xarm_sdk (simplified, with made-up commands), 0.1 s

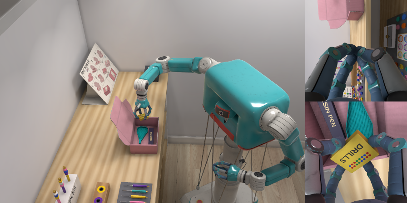R 446 -336 978, 8 11 -99, 7 -99 -10, 39, tips 0 -29 123, 32 0 123, 0 23 123, -33 0 123. L 263 175 963, 52 -83 -19, -71 -29 -64, 0, tips 0 5 123, 9 0 124, 0 -6 123, -9 0 123. Base. Camera 881 925 2196, -29 -71 -64, -91 41 -5
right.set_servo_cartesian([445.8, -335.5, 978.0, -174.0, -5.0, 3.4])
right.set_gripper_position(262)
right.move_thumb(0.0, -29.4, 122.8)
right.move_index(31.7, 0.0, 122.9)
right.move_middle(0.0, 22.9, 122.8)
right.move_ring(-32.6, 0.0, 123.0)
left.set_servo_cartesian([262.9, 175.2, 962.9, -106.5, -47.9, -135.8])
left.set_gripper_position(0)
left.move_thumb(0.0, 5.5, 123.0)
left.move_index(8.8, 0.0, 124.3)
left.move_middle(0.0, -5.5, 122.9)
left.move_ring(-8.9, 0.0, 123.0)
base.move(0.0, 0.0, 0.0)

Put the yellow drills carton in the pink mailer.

right.set_servo_cartesian([469.7, -291.2, 973.2, -173.1, -6.3, 9.3])
right.set_gripper_position(163)
right.move_thumb(0.0, -19.6, 119.3)
right.move_index(18.5, 0.0, 119.3)
right.move_middle(0.0, 11.7, 118.7)
right.move_ring(-19.2, 0.0, 119.4)
left.set_servo_cartesian([262.8, 175.2, 962.9, -106.4, -47.9, -135.9])
left.move_thumb(0.0, 0.6, 120.8)
left.move_index(1.9, 0.0, 120.7)
left.move_middle(0.0, -0.1, 120.3)
left.move_ring(-3.8, 0.0, 120.2)
base.move(-0.2, 0.0, 0.0)
